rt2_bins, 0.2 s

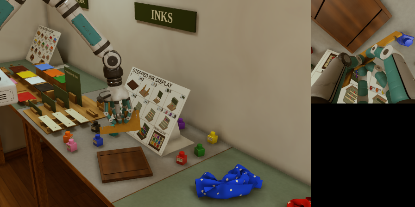R 508 -279 1010, 4 -12 -99, 52 85 -8, 2, tips 0 -10 146, 22 -9 147, 6 6 146, -6 6 146, -23 -9 148. Base. Camera -112 -1412 1617, 53 75 -38, 82 -57 0

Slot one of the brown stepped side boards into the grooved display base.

0 121 109 107 125 131 150 254 128 128 129 128 128 128 128 128 128 128 128 128 128 128 128 128 128 128
